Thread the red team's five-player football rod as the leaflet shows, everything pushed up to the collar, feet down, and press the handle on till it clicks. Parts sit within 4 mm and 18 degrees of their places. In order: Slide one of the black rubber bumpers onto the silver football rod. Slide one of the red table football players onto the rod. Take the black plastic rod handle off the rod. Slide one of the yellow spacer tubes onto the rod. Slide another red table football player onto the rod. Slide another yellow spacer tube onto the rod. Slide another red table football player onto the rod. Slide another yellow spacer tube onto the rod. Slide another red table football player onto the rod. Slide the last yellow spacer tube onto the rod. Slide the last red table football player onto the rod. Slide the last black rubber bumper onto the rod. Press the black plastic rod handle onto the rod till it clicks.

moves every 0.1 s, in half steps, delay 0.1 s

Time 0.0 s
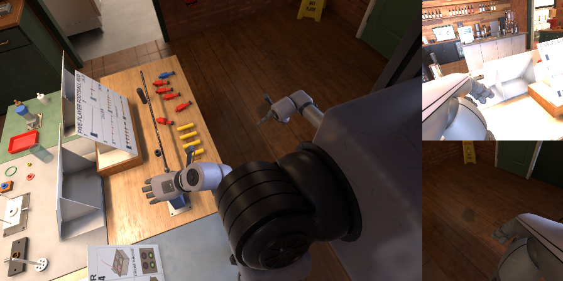C554 R544718432450584519574531560096t515488623i526605624m505606625r484606622l460602603e595650341 L446674339477588542595511529096t515512623i526395624m505394625r484394622l460398603e517654255

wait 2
Rr501490501l500498501
Rr504458494l505476507
Rr505437467l511447495
Rr503449447l512440467
Rr501478457l507462454
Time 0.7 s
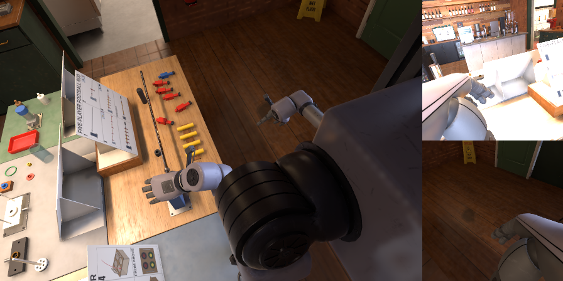C554 R544718432450584519574531560096t515488623i526605624m505606625r488562614l466575610e595650341 L446673339477588542595511529096t515512623i526395624m505394625r484394622l460398603e517654255

Rr500496479l502490466
Rr500499493l499501485
Rr500500495l500501494
R500488500t500503501i500497501m500496500l500500496
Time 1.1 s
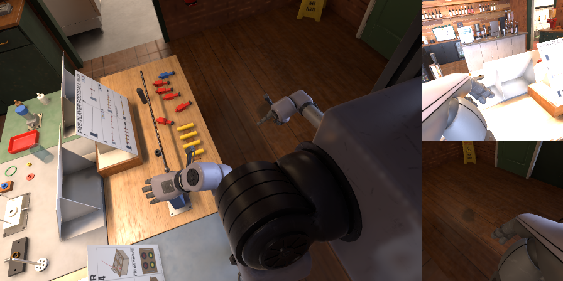C554 R544718432450584519574531560096t515488623i526605624m505606625r489539569l473538563e595650341 L446673339477588542595511529096t515512623i526395624m505394625r484394622l460398603e517654255

R500472500t500507501i499493501m500493500
R500450500t500510501i499490501m500490500
R500430500t500511501i499490500m500489500
R498430500t500510500i499490500m500489500
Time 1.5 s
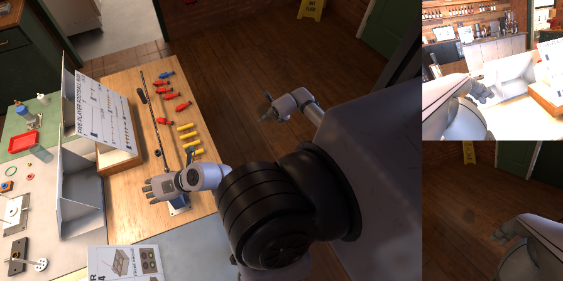C554 R545712432450584519574531560089t515495624i525598626m505599625r489540566l473538560e595651339 L446674339477588542595511529096t515512623i526395624m505394625r484394622l460398603e517654255

R498446500t500511500i499490500m500489500
R498470500t500511500i499490500m500489500
R500490500t500511500i499490500m500489500
R500498500t500504500i500499500m500498500
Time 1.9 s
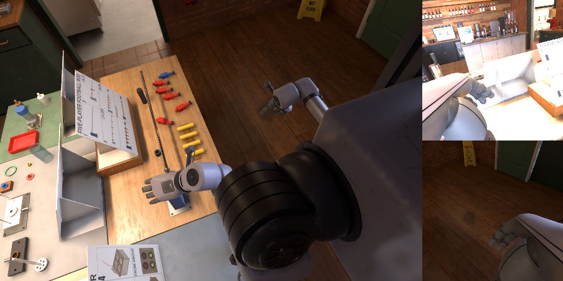C554 R544701432450584519574531560062t515508625i524585626m505585625r489540566l473538560e594651337 L446673339477588542595511529096t515512623i526395624m505394625r484394622l460398603e517654255

Rt501519497i499492499m500491498r500500498l500500498
Rt500499500i500498500m500498500r500501500l500499500
Rt499500500i500496500m500497500r500500501l500500501
Rt499495501r500500501l500500501
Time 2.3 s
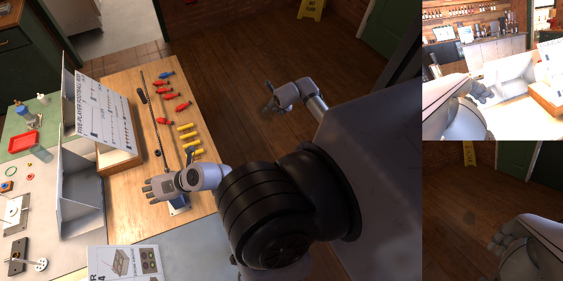C554 R544700432450584519574531560043t515519624i523577625m505577625r489540565l473537559e594651337 L446673339477588542595511529096t515512623i526395624m505394625r484394622l460398603e517654255

B500499502
B501496506
B502492511
B502487517
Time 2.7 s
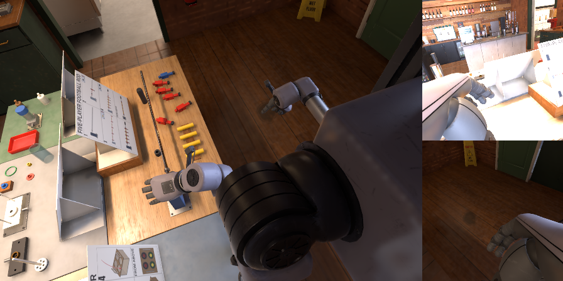C554 R544700432449584518574531560046t515516625i523577626m505577625r489540566l473537560e594651338 L446673338477588541595511529096t515512623i526395624m505394625r484394622l460398603e518654255

B503482524
B504478530
B505475535
B506472539
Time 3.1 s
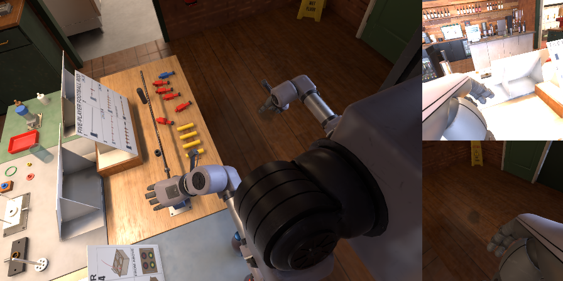C554 R540700434448584514569531566046t515516625i523577626m505577625r489540566l473537560e598651345 L450673333474588540592511537096t515512623i526395624m505394625r484394622l460398603e530654256

B507468545
B507464549
B508460555
B509458559
